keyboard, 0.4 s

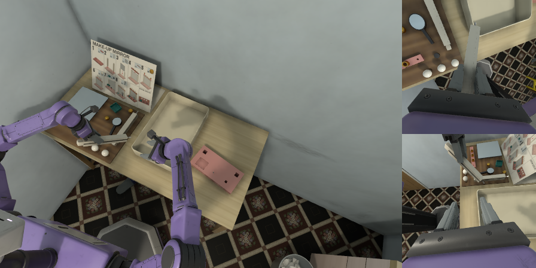R -183 849 344, -68 68 28, 35 -3 94, 51. L -429 929 429, 27 96 -5, 56 -20 -80, 27. Base. Camera 1935, 4 89 45, 100 -4 0

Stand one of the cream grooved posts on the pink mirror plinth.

R> a22 f1 w1 k2 q1 l1 L> d68 r22 s30 i9 e30 l19 x10
